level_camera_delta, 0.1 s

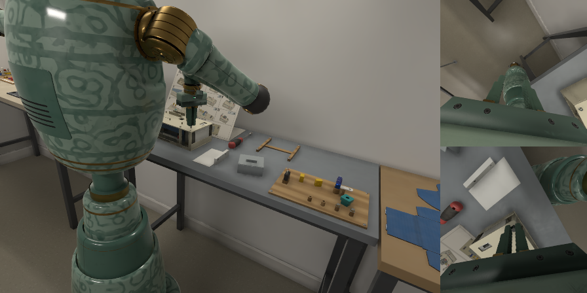R -90 346 965, 0 100 0, -81 0 -59, 9. L -547 309 1149, 0 100 0, 99 0 12, 38. Base. Camera 1332, 3 42 91, 100 -7 0

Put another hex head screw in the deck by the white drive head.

R493506505500492500492 L500500500 B500500500
